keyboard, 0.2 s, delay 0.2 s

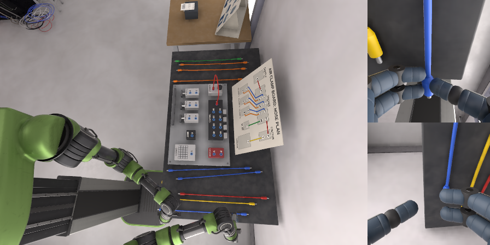R 148 1116 -179, 34 94 7, -5 -6 100, 24, tips 0 -21 130, 12 20 131, -12 20 131. L -257 1176 -119, -33 94 10, -16 5 -99, 4, tips 0 9 128, 12 -12 131, -12 -12 132. Base. Camera 2014, -11 94 33, 99 11 0

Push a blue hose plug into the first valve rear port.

R> a13 f16 w16 L> a24 r2 w1 x4 middle 0 1 -1
